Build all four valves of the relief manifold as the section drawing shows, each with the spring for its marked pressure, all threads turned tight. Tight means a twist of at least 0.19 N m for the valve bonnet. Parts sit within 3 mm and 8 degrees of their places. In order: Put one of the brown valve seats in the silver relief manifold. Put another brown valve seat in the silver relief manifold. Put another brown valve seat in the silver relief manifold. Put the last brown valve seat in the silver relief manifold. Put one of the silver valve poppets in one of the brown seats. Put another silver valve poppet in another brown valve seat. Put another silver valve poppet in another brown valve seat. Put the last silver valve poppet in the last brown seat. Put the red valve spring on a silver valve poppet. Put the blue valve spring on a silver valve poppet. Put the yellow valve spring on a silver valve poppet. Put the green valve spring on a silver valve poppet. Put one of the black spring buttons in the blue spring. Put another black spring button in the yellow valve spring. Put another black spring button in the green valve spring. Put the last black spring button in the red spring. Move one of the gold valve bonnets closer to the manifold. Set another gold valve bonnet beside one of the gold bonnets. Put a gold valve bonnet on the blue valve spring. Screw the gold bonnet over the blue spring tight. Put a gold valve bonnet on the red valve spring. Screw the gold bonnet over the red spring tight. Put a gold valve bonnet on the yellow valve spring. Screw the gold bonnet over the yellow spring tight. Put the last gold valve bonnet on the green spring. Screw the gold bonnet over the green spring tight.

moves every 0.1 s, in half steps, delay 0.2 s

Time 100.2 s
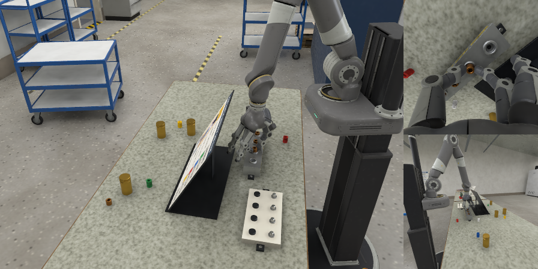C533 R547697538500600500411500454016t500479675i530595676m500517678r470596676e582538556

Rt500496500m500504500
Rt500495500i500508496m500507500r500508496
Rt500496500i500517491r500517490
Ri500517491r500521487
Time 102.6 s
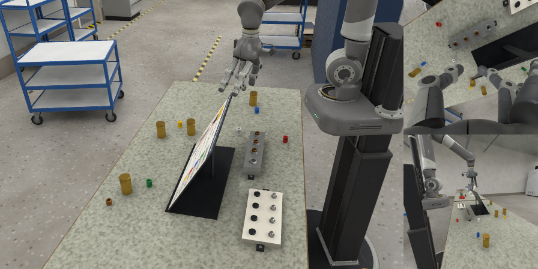C533 R536636556500600499434500425031t500472676i530625657m500526678r470623659e629528555

R416488544502536501500
R422492538502536501500
R426496535501536503500
R431496531501536503500
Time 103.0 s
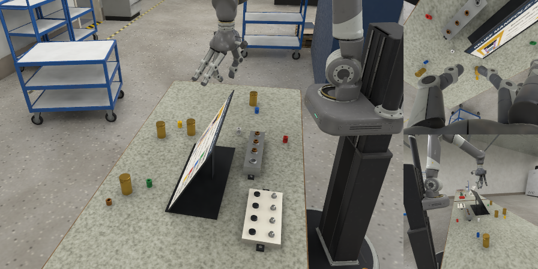C533 R516632566501600500417501444031t500472676i530625657m500526678r470623659e610529561

R432496529501536503500
R428500527501536503500
R431502527502532501500
R437504523502526501500
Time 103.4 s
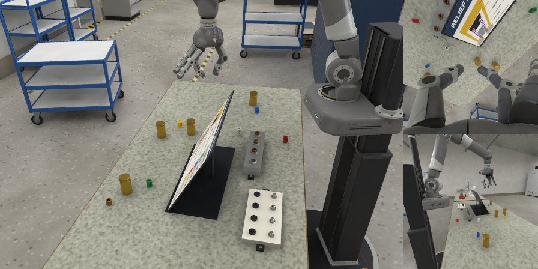C533 R500631573501600500405500470031t500472676i530625657m500526678r470623659e596533565

R451504515499518502500
R468502511499508502500
R482500508
R489500503
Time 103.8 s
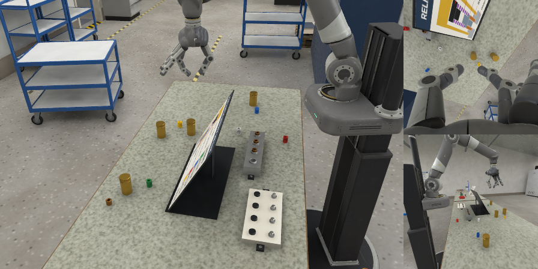C533 R488632577501600500401501487031t500472676i530625657m500526678r470623659e583538568

R495500501
R497500501
hold
hold
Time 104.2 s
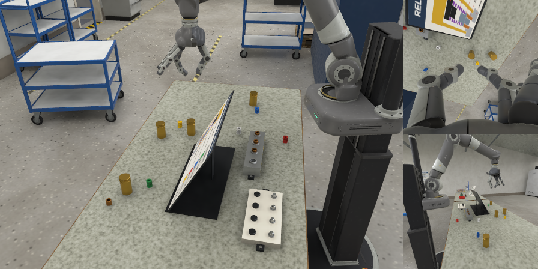C533 R485632578500600500401500487031t500472676i530625657m500526678r470623659e581539569

hold
B496500507
B488500518
B480499532
R505496496 B473499544
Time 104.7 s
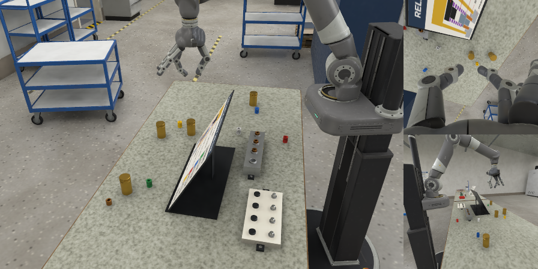C533 R485632577500600500401500486031t500472676i530625657m500526678r470623659e581539569

B467498553
B462498562
R503500499 B458497568
B455497572
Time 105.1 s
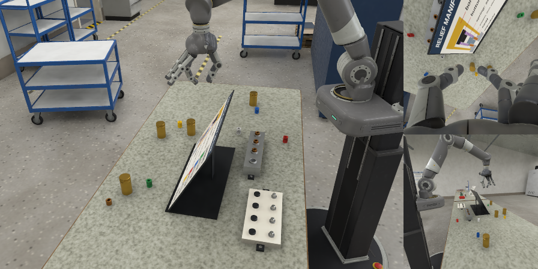C533 R498632554500600500404500471031t500472676i530625657m500526678r470623659e592539562

B454497573
B454497572
B456497570
B460497565
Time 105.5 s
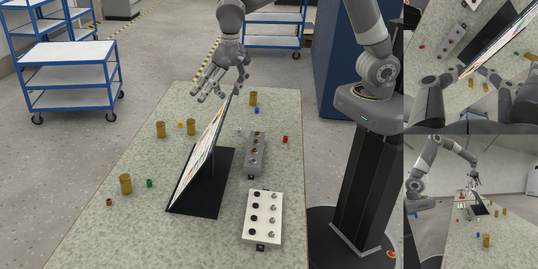C533 R523632525500600500413500451031t500472676i530625657m500526678r470623659e612539554

B465498557
B470498546
B477499536
R499500502 B485499523
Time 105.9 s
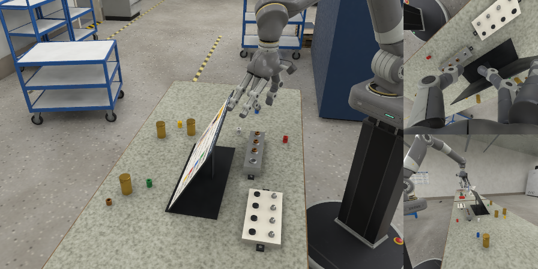C533 R548632506500600500424500435031t500472676i530625657m500526678r470623659e631539550

B493499512
R495502501 B501499508
B509500516
B518500530
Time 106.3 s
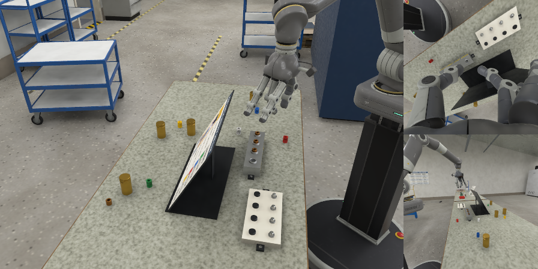C533 R557632501500600500428500430031t500472676i530625657m500526678r470623659e639539550

R501500494 B526500544
B533501556
R500502496 B538502566
B542502571
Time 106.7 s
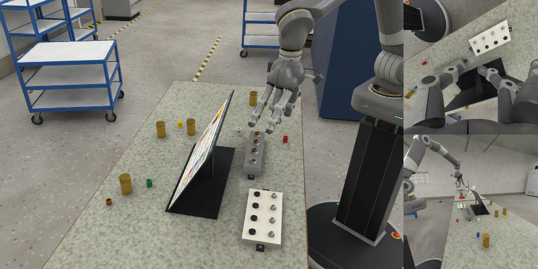C533 R558632487500600500433500425031t500472676i530625657m500526678r470623659e636539542

R502500497 B544503575
B545503577
B544503574
B541503569
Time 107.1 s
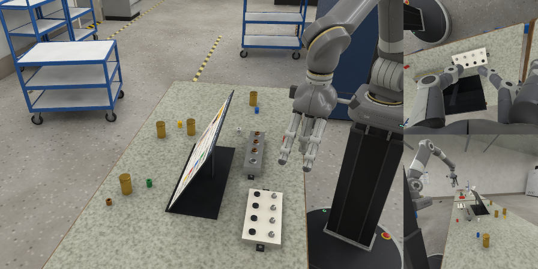C533 R569632442500600500453500412031t500472676i530625657m500526678r470623659e632539518

B537503562
B531502552
B524502539
R499498506 B517501526
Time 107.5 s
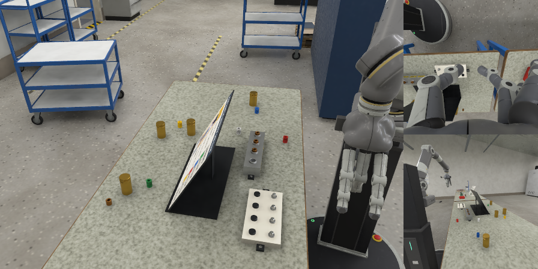C533 R586632408500600500472500404031t500472676i530625657m500526678r470623659e633539494

R497498505 B508501512
R495500504 B504501499
B506501488
B511501477
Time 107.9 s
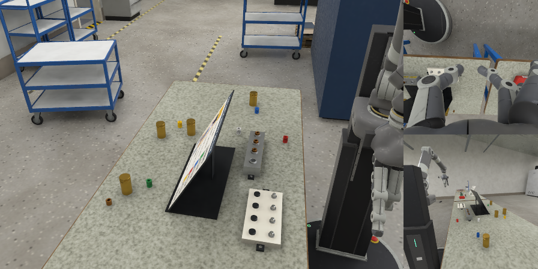C533 R593632397500600501478501402031t500472676i530625657m500526678r470623659e634539484

R498502496 B516500467
B522500458
R496500502 B527499450
B531499441
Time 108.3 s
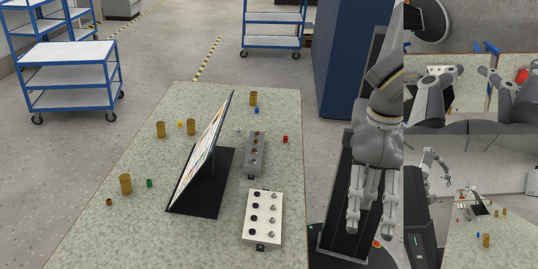C533 R581632398500600500471500404031t500472676i530625657m500526678r470623659e630539481

R496500500500502500500 B534499435
B537498430
R499500502 B540498424
B542497421
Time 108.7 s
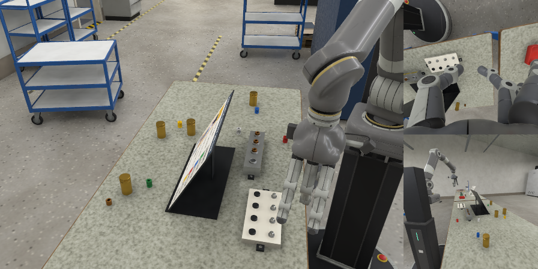C533 R551632402500600500454500411031t500472676i530625657m500526678r470623659e616539476

B543497419
B543497419
B543497420
B542497422
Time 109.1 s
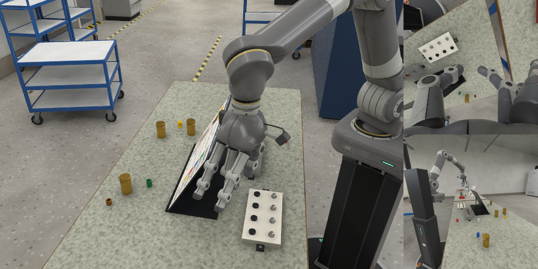C533 R515632416500600500434500425031t500472676i530625657m500526678r470623659e595539472

B540497425
B537497430
B534497437
B531498445
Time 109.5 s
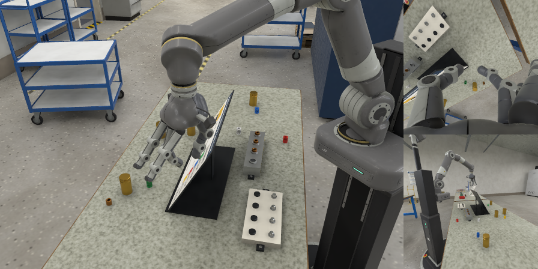C533 R487632434500600500420500440031t500472676i530625657m500526678r470623659e574539473

R501500498 B527498453
B521498461
R503498499 B516499471
B511499482
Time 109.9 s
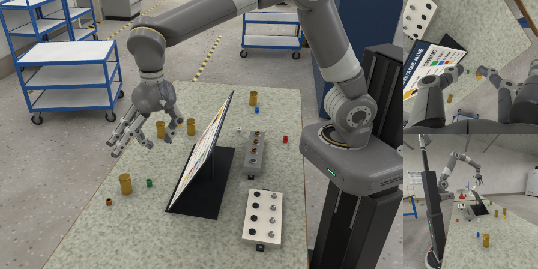C533 R464633457500600500410500457031t500472676i530625657m500526678r470623659e559539478

B506499490
R502500497
R503498499500498500500
hold
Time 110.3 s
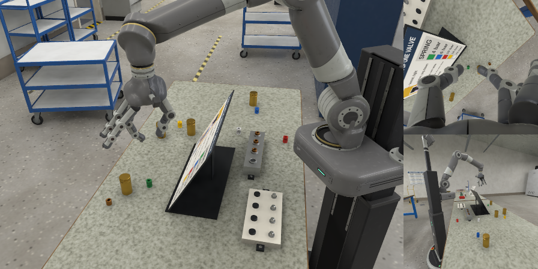C533 R459632463500600500408500461031t500472676i530625657m500526678r470623659e554539480

hold
R497502501 B500500500
R491508504
R477518507
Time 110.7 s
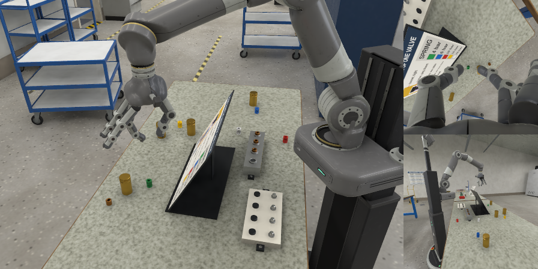C533 R459632463500600500408500461031t500472676i530625657m500526678r470623659e554539480

R459534515500502500500
R444550520500506500500
R435564524500508500500
R430574524499508502500
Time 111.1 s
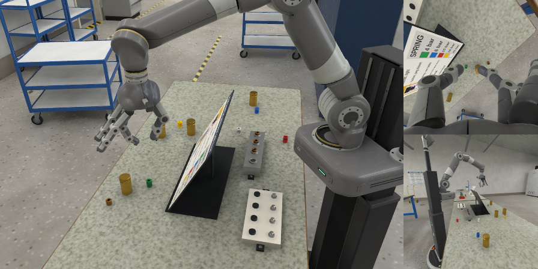C533 R453638465500600500408500462031t500472676i530625657m500526678r470623659e548542480

R433582523499510502500
R436586522501510503500
R438586522501510503500
R439586520501510503500
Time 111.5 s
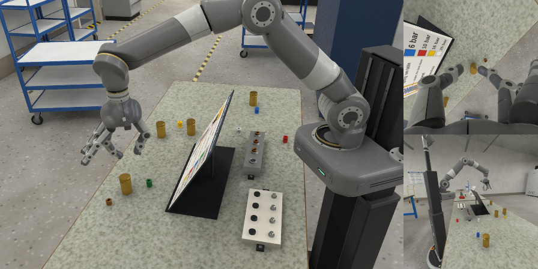C533 R438655470501600500405501469031t500472676i530625657m500526678r470623659e533555481

R439588520499512502500
R440590518499512502500
R445592519501510503500
R451588515500508504500
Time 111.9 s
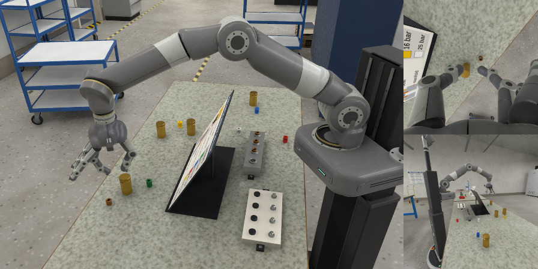C533 R424674475502600500403502477031t500472676i530625657m500526678r470623659e519572481

R466576510500506504500
R480562507
R489542503501502503500
R495526501
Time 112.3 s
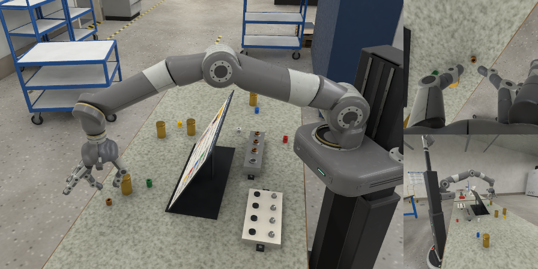C533 R415692478501600500402501482031t500472676i530625657m500526678r470623659e509591482

R497516501499500502500
R498508499
hold
hold
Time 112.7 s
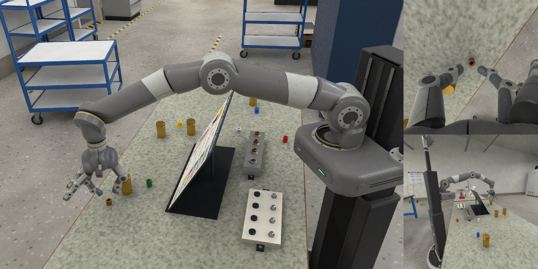C533 R414698478500600500401500483031t500472676i530625657m500526678r470623659e507596482

hold
R500500500
R500502500
R499508502
R498516503
R496526502
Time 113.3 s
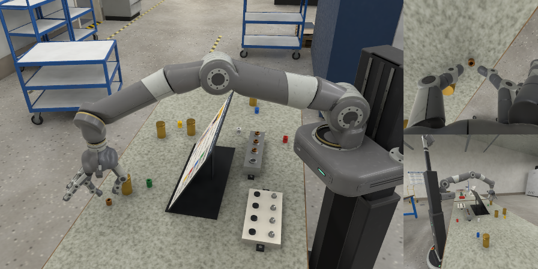C533 R414698478500600500401500483031t500472676i530625657m500526678r470623659e507596482

R496530502
R499528502
R500526500
R500520500
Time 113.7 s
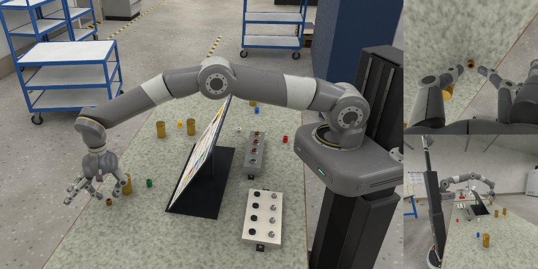C533 R413703479500600500402500483031t500472676i530625657m500526678r470623659e506600482

R500514500
R500508500
R500504500
hold
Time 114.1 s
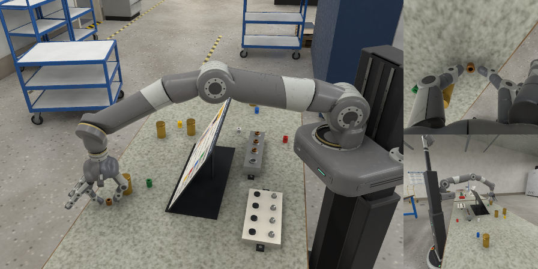C533 R413708479500600500401500483031t500472676i530625657m500526678r470623659e505603482

hold
hold
Rt500504500m500495500r500502498
hold
Rt500504500m500495500
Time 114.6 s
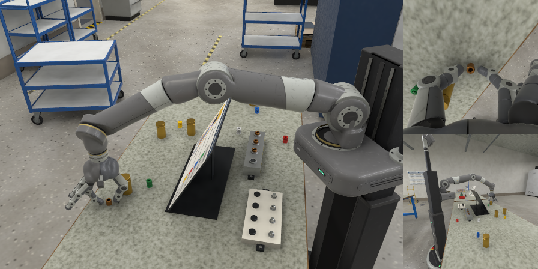C533 R413709479500600500401500483031t500472676i530625657m500526678r470623659e505604482

Rt500504500m500495500
Rt500504500m500495500
Rt500504501m500495500
Rt500504501m500494500
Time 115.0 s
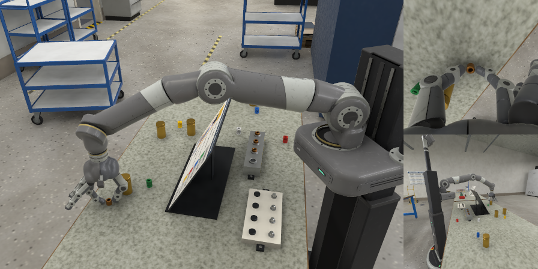C533 R413709479500600500401500483021t500476675i530625657m500521678r470622660e505603482

Rt500501499i500499501m500496498
Rt500504498i500495504m500492497r500500499
Rt500507496i500493506m500488494r500496504
R500494500t500507497i500492506m500489495r500493506
R500482500t500508497i500492506m500488495r500493506
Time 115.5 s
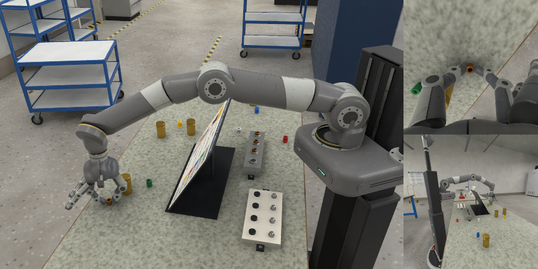C533 R413709479500600500401500483016t500478676i530623658m500517678r470621660e505603482

R503462502i500492506m500488496r500493505
R509442505500498500500i500492505r500494504
R517422510500496500500i500492505
R526412515500494500500i500492505
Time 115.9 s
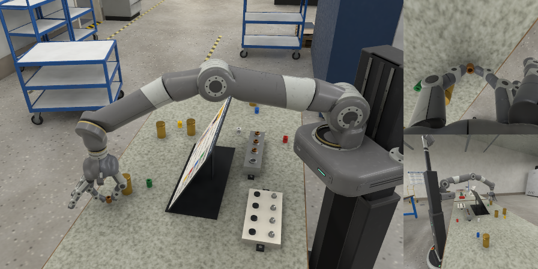C533 R413705479500600500402500483015t500479675i530614665m500517678r470612667e506600482

R532406521500492500500i500492505r500502498
R537404524501492498500i500492504
R540406526499492497500i500491504
R540408526499492497500i500493504r500505497
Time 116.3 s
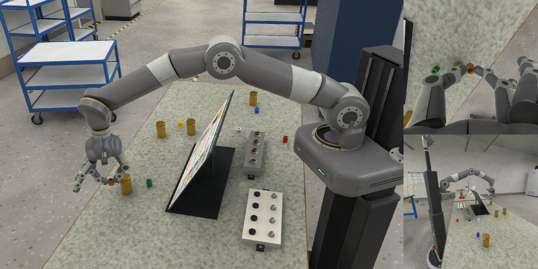C533 R417689481499600500402499479015t500479675i530606670m500517678r470604673e512583484

R540408526501492498500
R543408525501490498500e545440517
R544408528499490497500
R543408530499492497500
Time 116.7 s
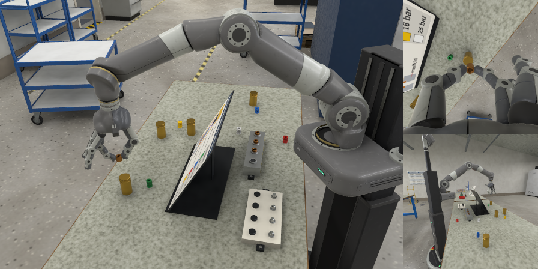C533 R427665488499600500404499472015t500479675i530596676m500517678r470605672e522566487

R544412531501492498500
R546418529501494498500
R544430528499496497500
R535448523500496496500
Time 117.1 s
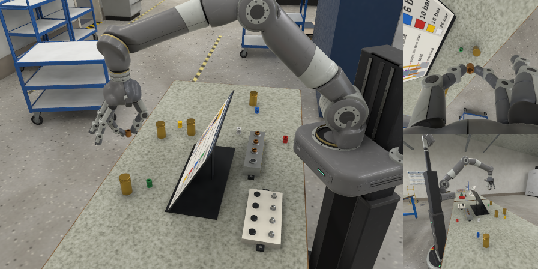C533 R437645494499600500406499465015t500479675i530595676m500517678r470608671e534554491

R524464519
R516478512
R512486507
R507492504500500500500
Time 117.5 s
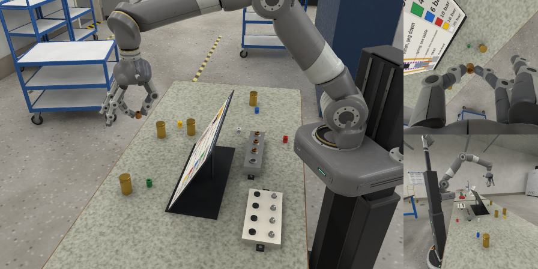C533 R445633499500600500407500462015t500479675i530595676m500517678r470608671e542547492

R501496503
R500498500
hold
hold
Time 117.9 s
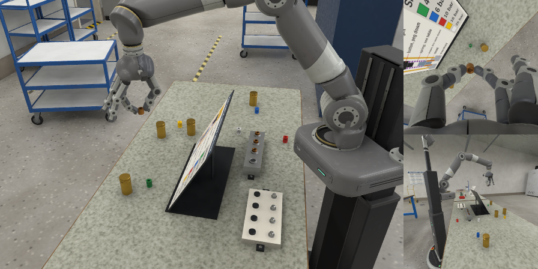C533 R446631500500600500407500462015t500479675i530595676m500517678r470608671e544546492

B497500501
B490500503
B480500506
B469500509
B459500512
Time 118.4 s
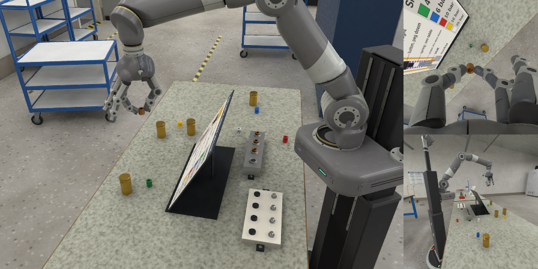C533 R447631500500600500407500462015t500479675i530595676m500517678r470608671e545546492

B450499515
B444499517
B439499517
B436499518
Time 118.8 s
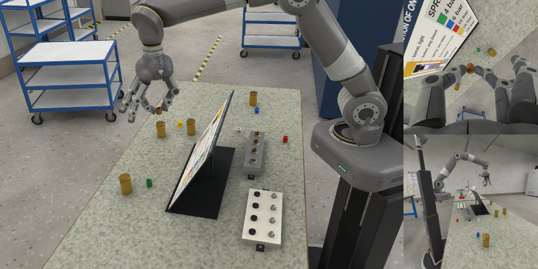C533 R464631500500600500409500459015t500479675i530595676m500517678r470608671e562546495

B434499519
B435499519
B438499519
B442499518
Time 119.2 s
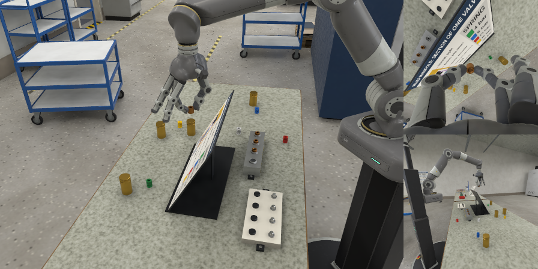C533 R490631501500600500411500454015t500479675i530595676m500517678r470608671e588546502

B448499515
B456499513
B465500510
B474500506
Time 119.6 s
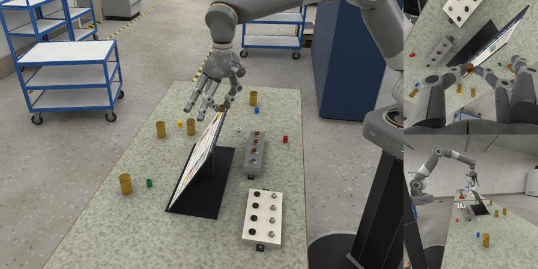C533 R514631502500600500414500449015t500479675i530595676m500517678r470608671e611546509

B485500504
hold
hold
hold
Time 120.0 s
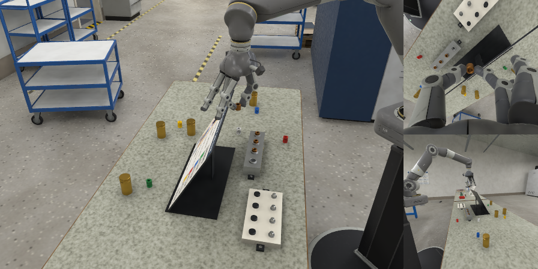C533 R525631504499600500415499447015t500479675i530595676m500517678r470608671e622546513

hold
hold
hold
hold
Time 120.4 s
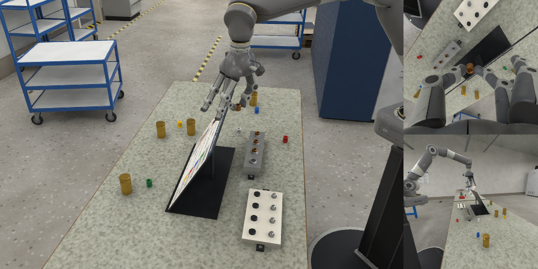C533 R525631504500600500415500447015t500479675i530595676m500517678r470608671e622546513

hold
R512502503500498500500
R527506505500494500500
R546512509500484500500
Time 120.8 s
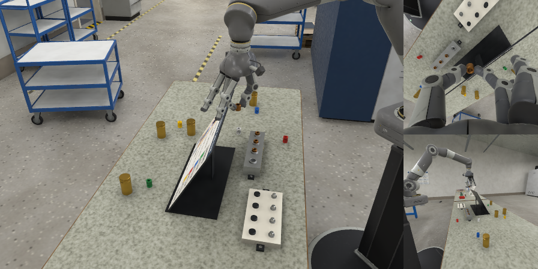C533 R525631504500600500415500447015t500479675i530595676m500517678r470608671e622546513

R559518514500474500500
R563528516500468500500
R559540518500464500500
R547560523500466500500
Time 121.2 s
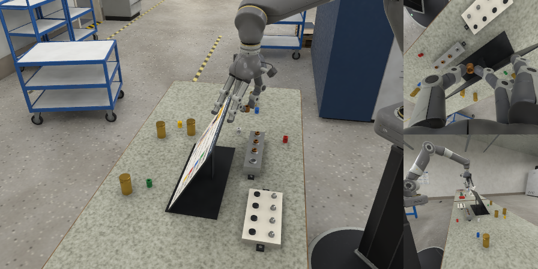C533 R534634506500600500422500437015t500479675i530595676m500517678r470608671e630541514

R535578528501468498500
R520590528501478498500
R511596529500490500500
R503598530500504500500
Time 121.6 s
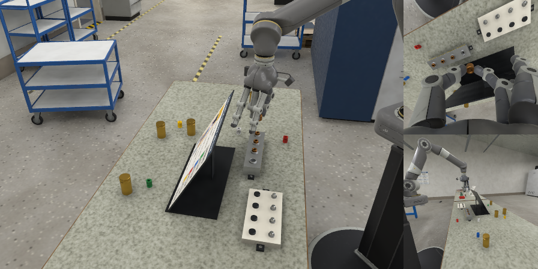C533 R545647511500600500442500419015t500479675i530595676m500517678r470608671e635538516

R501598531500516500500
R497596528500526500500
R495588527500532500500
R497572521499528502500
